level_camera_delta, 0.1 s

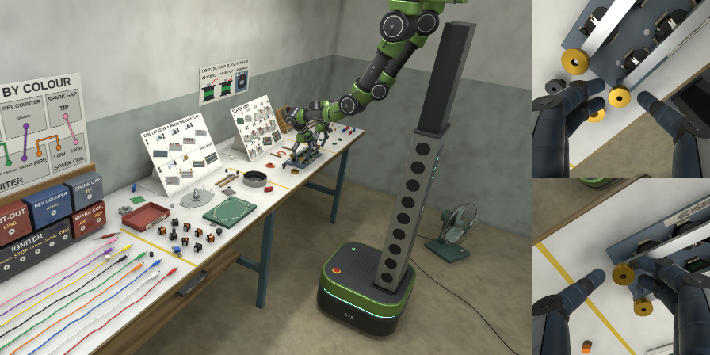R 386 850 2192, 0 100 0, -79 0 -61, 35, tips 0 -27 145, 12 26 146, -12 26 147. L 268 850 1992, 0 100 0, 99 0 13, 36, tips 0 27 146, 12 -26 147, -12 -26 147. Base. Camera 914, 4 45 89, 100 -9 0

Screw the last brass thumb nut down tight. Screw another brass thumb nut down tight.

R499501500500500500501t500500500i500499500m500499500 L500500500500500500499t500500500i500501500m500501500
